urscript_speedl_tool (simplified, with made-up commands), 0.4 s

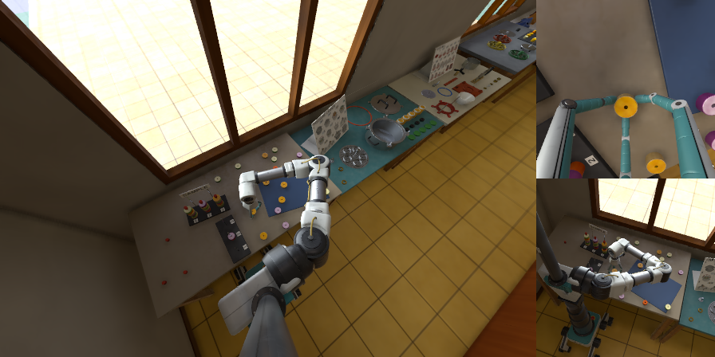R -100 1075 350, 0 100 0, 87 0 -49, 38, tips 0 -25 199, 23 13 199, -22 13 199. Base. Camera 1093, 0 88 48, 100 0 0

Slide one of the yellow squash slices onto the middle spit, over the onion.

speedl(in_tool([-0.123, -0.013, -0.150, 0.00, 0.00, 0.00]), a=5)
rq_move(221)
set_thumb([0.000, 0.000, 0.000])
set_index([0.000, 0.000, 0.000])
set_middle([0.000, 0.000, 0.000])
set_base([0.000, 0.000, 0.000])
